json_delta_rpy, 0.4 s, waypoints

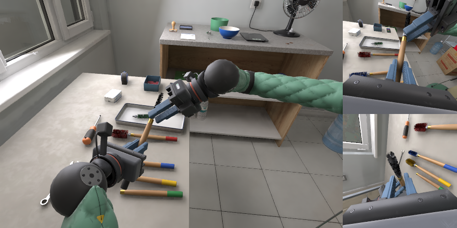R 797 -111 248, 77 23 -59, -45 -47 -76, 24. L 822 -35 199, -17 -91 -37, -98 19 0, 16. Camera 680 309 577, 14 -79 -59, -98 -20 4

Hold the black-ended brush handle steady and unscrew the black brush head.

{"right": {"position": {"x": -0.5, "y": 2.0, "z": 3.8}, "rotation": {"roll": 0.8, "pitch": 8.7, "yaw": -6.2}}, "left": {"position": {"x": -1.0, "y": 0.3, "z": 0.2}, "rotation": {"roll": -0.1, "pitch": 0.0, "yaw": 0.0}, "grip": 0.00}}
